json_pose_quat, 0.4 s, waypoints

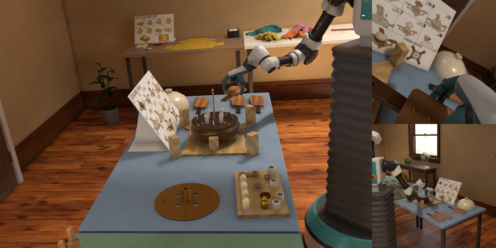R 408 -492 919, 12 -10 -99, 42 -90 14, 70, tips 15 3 124, 24 87 125, 6 89 125, -10 43 56, -22 42 51. Base. Camera 1677 866 1524, -54 -75 -38, -79 61 -9
{"arm": {"position": [0.408, -0.492, 0.919], "rotation": [0.062, 0.972, 0.220, 0.049], "gripper": 0.070, "thumb": [0.015, 0.003, 0.124], "index": [0.024, 0.087, 0.125], "middle": [0.006, 0.089, 0.125], "ring": [-0.010, 0.043, 0.056], "little": [-0.022, 0.042, 0.051]}, "base": [0.000, 0.000, 0.000]}

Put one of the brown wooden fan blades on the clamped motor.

{"arm": {"position": [0.426, -0.393, 0.939], "rotation": [0.065, 0.998, 0.000, -0.009], "gripper": 0.055, "thumb": [0.016, 0.031, 0.122], "index": [0.023, 0.074, 0.124], "middle": [0.006, 0.075, 0.123], "ring": [-0.011, 0.043, 0.056], "little": [-0.021, 0.041, 0.051]}}
